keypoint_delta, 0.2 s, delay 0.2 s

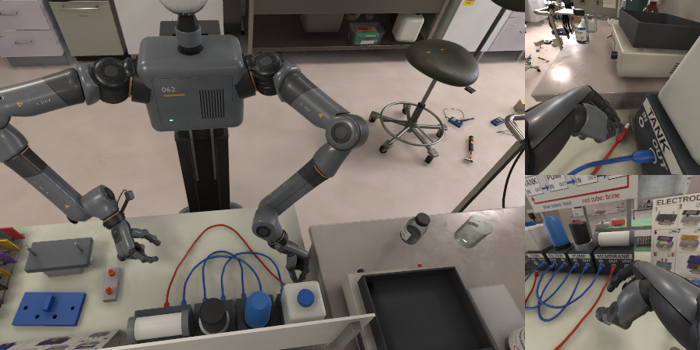R -280 984 470, 67 74 4, 5 1 -100, 19, tips 26 20 124, 26 72 125, 6 40 65, -13 38 59. L 169 1032 414, 4 78 -62, -93 -20 -31, 0, tips 25 -39 124, 24 -54 124, 6 -40 65, -13 -38 59. Base. Camera 1937, 5 78 62, 100 -6 0

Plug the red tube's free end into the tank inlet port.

R500500500500500505500500496t501500500i500500500m500500500r500500500 L467510517548496500548488502t500499500i500501500m500500500r500500501
